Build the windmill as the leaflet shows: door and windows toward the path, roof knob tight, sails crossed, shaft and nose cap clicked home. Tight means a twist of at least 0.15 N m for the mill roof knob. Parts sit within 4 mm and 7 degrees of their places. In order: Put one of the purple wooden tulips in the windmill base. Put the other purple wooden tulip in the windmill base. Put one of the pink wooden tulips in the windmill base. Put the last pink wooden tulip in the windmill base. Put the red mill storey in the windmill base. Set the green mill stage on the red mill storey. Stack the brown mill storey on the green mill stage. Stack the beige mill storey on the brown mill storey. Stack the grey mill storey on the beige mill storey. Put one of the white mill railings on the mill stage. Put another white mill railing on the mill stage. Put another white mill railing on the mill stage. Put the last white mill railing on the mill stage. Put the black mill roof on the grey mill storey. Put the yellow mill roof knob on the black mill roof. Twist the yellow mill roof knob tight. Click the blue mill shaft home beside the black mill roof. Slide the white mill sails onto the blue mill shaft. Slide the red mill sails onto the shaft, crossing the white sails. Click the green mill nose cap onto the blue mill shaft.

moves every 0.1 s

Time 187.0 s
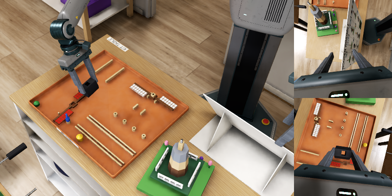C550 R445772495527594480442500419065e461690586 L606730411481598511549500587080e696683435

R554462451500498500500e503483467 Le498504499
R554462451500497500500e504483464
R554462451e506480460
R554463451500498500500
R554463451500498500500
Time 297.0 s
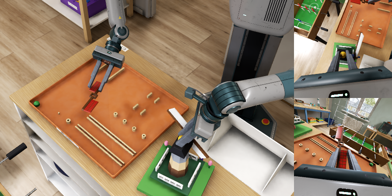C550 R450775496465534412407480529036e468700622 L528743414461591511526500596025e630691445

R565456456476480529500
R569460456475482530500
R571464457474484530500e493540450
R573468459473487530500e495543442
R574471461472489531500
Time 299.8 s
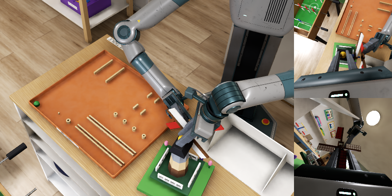C550 R533755439507449414439430537036e481749554 L528743414461591511526500596025e630691445

R496497490505501494500
R496498491507501494500
R497498494
R499498496
R500499498
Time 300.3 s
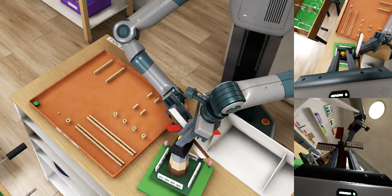C550 R532755435503455411435431533036e481748554 L528743414461591511526500596025e630691445

R500499498
R500501500
R501502500
R501503500
R501503500499500501500
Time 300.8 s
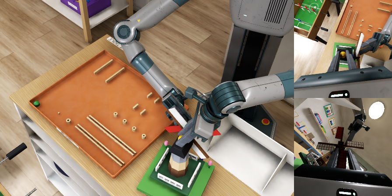C550 R531755434503454411435432533036e481748553 L528743414461591511526500596025e630691445

R500502500498500502500
R500501499497500503500
R499500498496500504500
R498499497495500504500
R497498496496500505500
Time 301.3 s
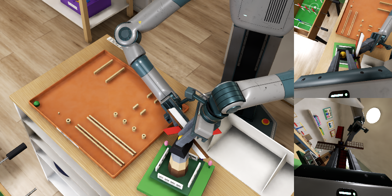C550 R531756433506448415438431537036e482750552 L528743414461591511526500597025e630691445

R497497496499501504500
hold
R500498499
hold
hold
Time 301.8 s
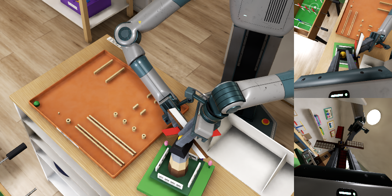C550 R530755432507448415440429538036e482749551 L528743414461591511526500597025e630691445

R501499501501502500500e500498497
R501499501502503500500
hold
hold
hold
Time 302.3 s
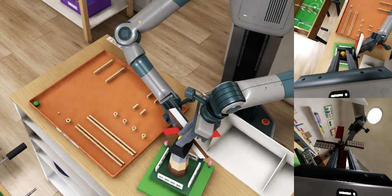C550 R530755432505450414441429538036e482748551 L528743414461591511526500597025e630691445

R501499501500500500515
hold
hold
hold
R501499502
R500500510
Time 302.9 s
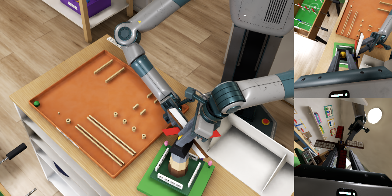C550 R530755432504450414441429538051e482748551 L528743414461591511526500597025e630691445

R498501519
R497502523
R497501520
R499500512
hold
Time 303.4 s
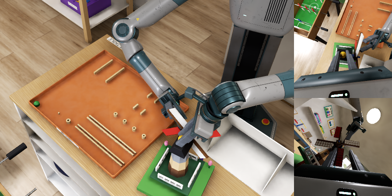C550 R528756440504450413441429538051e480748557 L528743414461591511526500597025e630691445

hold
R501499501
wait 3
R503499500501500501500
R504499498502500503500
R506499496502499505500
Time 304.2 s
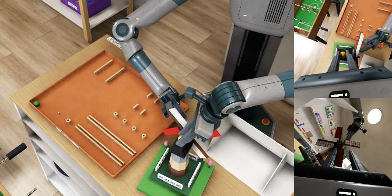C550 R529756439505451413442427537051e480748557 L528743414461591511526500596025e630691445

R508499495503499506500e499498500
R510499494504498507500e499498501
R512499494505498509500e498498502
R513499493505497511500e497496502
R515500492506496512500e497496502
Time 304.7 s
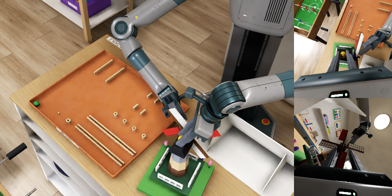C550 R533757436514458410451418530051e478747558 L528743414461591511526500597025e630691445

R516501492506496514500e496494502
R517502493507495515500e496494503
R518503494507494517500e495493504
R519503495507494519500e495493504
R520504497507493521500e495492504
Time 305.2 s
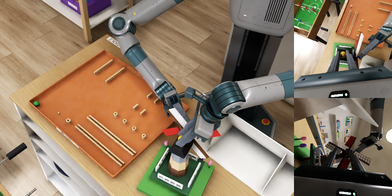C550 R540758433530473408472406518051e476744560 L528743414461591511526500596025e630691445

R520505499507492522500e494492505
R519507502507491523500e494491506
R518508505507490524500e494491506
R517508508507490525500e494490506
R515509511506489527500e494490506
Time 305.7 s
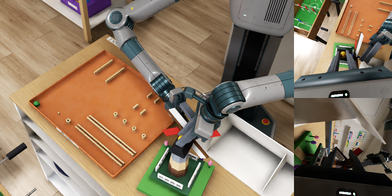C550 R548762434547498412506400506051e474740563 L528743414461591511526500596025e630691445

R513510515506488527500e493489506
R511511518505486528500e494489506
R508512522505485528500e494489506
R505511525505485529500e494490507
R502512529505484530500e495492507
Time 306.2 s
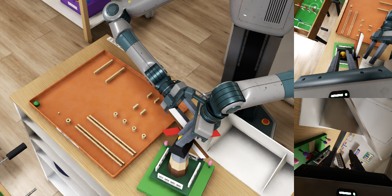C550 R550768442559528425546411504051e471735567 L528743414461591511526500596025e630691445

R496513531505484529500e495491507
R492512534505483529500e495490507
R487511536506483528500e495490507
R483510539506482528500e495490508
R479509540506482527500e496490507
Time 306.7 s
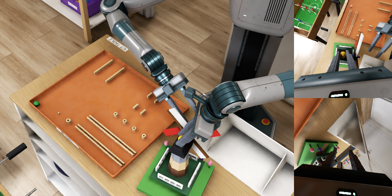C550 R545773458557559443578439514051e468731572 L528743414461591511526500596025e630691445

R475507541506482527500e496490507
R472506541507482526500e496491506
R469503542508482525500e496491505
R467501542508483523500e497491505
R467498541508483522500e497492505
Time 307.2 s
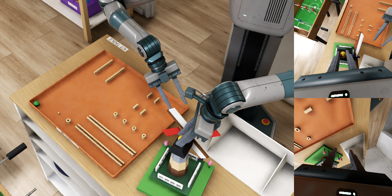C550 R531776476542583464589469532051e466726576 L528743414461591511526500596025e630691445

R466496540508484521500e498493504
R466494539509485520500e498494503
R467492538509486518500e498493503
R468491536509488517500e498493503
R470490534509489515500e498494503
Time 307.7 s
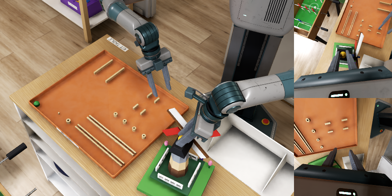C550 R516773493522596482587490549051e465722580 L528743414461591511526500596025e630691445

R472489532509490514500e499496501
R475489529508490512500e499497502
R478489526507491511500e499497502
R481490523507493509500e499497501
R483490520506494508500e500499499
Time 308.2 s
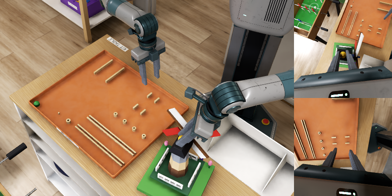C550 R505769504506600495581498559051e464719583 L528743414461591511526500596025e630691445

R486491517505496507500
R490493513504497505500
R494495509503498504500
R497496506502498502500
hold
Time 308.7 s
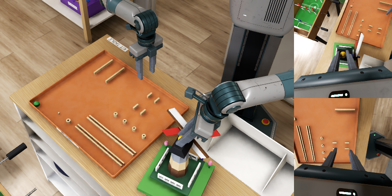C550 R501766509500600500578500563051e464718583 L528743414461591511526500596025e630691445

hold
hold
R491495502500499501479
R480493504499496502500
R462496505496488504500
R448504505494480507500
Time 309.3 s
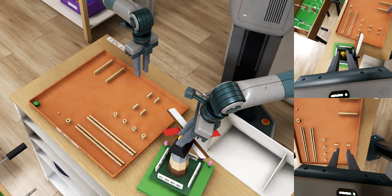C550 R494765510498600499574502567030e463716588 L528743414461591511526500596025e630691445

R435511503492473510500
R428515501492469512500
R424517499492467514500
R423518498493466516500
R423518497494467518500
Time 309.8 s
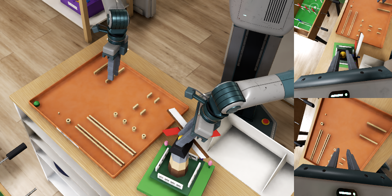C550 R463772510485598484535520591030e464707606 L528743414461591511526500596025e630691445

R424517495495467519500
R424517494496468520500
R424517493497468521500
R424518493498469522500
R424518492498469523500
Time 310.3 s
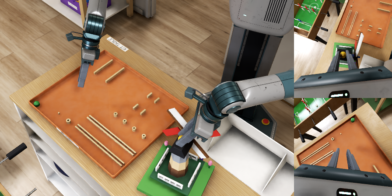C550 R428780507470590468480527594030e465705612 L528743414461591511526500596025e630691444

R424518491499470524500
R425518491500472525500
R430517491502474525500
R436517490502477523500
R445516491502482520500
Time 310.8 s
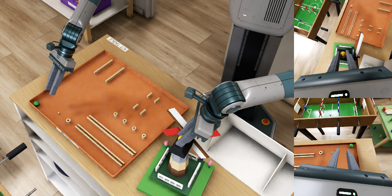C550 R396789504458578453436510576030e465712607 L528743414461591511526500596025e630691444

R454516493501487515500
R466516495501493509500
R477516496500497505500
R488514497
R495511498
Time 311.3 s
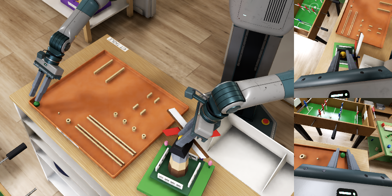C550 R380796501453572449426500567030e465721598 L528743414461591511526500597025e630691444

R499506499
R501502500
hold
hold
hold
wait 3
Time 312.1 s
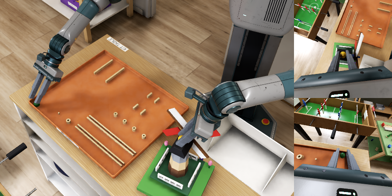C550 R380798501453572449426500568030e465722597 L528743414461591511526500597025e630691444

hold
R501504501
R501510501
R501514501
R501513501
R501509501
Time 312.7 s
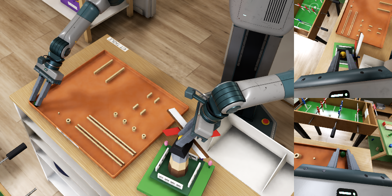C550 R380803501453572449426500568030e466725595 L528743414461591511526500597025e630691444

R501507501
hold
hold
R502498501
R502498501500500500470
